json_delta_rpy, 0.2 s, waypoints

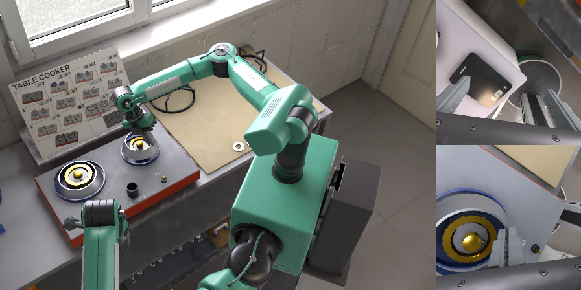R 586 -230 142, -39 -4 -92, -92 -8 39, 3. L 406 311 322, 0 0 -100, 0 -100 0, 110. Base. Camera -18 764 1428, 22 -63 -75, -93 -36 3

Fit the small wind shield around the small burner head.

{"right": {"position": {"x": 1.1, "y": -0.3, "z": -12.5}, "rotation": {"roll": -0.1, "pitch": 1.9, "yaw": 0.0}, "grip": 0.00}, "left": {"position": {"x": 0.2, "y": 0.3, "z": -0.2}, "rotation": {"roll": 0.0, "pitch": -0.1, "yaw": 0.0}}, "base": {"forward": -0.3, "left": -0.3, "turn_left": 0.0}}
